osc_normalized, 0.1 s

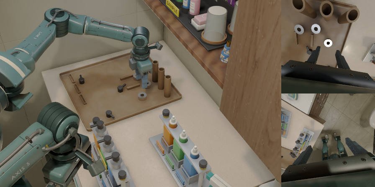R 416 -9 353, 0 0 -100, 0 -100 0, 110. L 294 652 100, 0 0 -100, 72 -70 0, 50. Base. Camera 750 -380 1063, -30 67 -67, 92 39 -2

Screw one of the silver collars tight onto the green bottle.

[0.000, 0.000, 0.000, 0.000, 0.000, 0.000, -1.00, 0.000, 0.000, -0.019, 0.000, 0.000, 0.034, 0.08, 0.000, 0.000, 0.000]
